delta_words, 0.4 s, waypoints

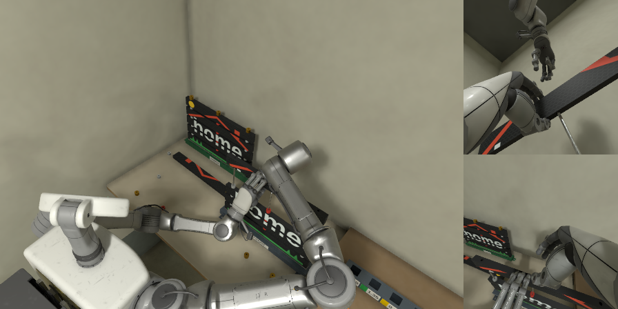R 198 800 829, -34 89 30, 67 0 74, 40, tips 14 23 134, 26 79 136, 7 79 135, -11 43 71. L 167 921 846, 67 -1 74, 0 100 1, 40, tips 14 -21 134, 24 -77 135, 7 -77 135, -11 -78 131. Base. Camera 1270, 3 68 74, 100 -4 0

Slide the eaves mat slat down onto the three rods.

R right 0t500500500i500500499m500500500r500500500 L down 4 tipaway 0 close 15t500463488i498520494m500511497r501506499 B500500500
